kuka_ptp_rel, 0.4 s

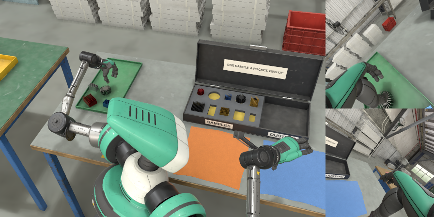R joints 20 111 42 125 87 -68 53, 498 -250 316, 43 0 -90, 90 0 43, 96, tips 15 -12 123, 21 106 124, 4 106 125, -13 107 122, -28 104 102. L joints 121 134 -74 102 88 -80 -3, 241 678 111, -1 -1 -100, -86 -50 1, 38, tips 15 -20 125, 24 -73 126, 6 -73 125, -10 -40 66, -21 -39 59. Torso joints 117. Base. Camera -150 -657 1253, 32 62 -71, 86 -50 -6

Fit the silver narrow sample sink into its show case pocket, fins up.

R: PTP_REL {A1 -0.16, A2 -0.17, A3 -0.20, A4 0.22, A5 -0.29, A6 0.10, A7 0.14}
L: PTP_REL {A1 1.74, A2 -1.16, A3 0.51, A4 -15.62, A5 1.69, A6 -1.80, A7 -16.16}
L: GRIP(37.7)
SET_torso({t1 1.5})
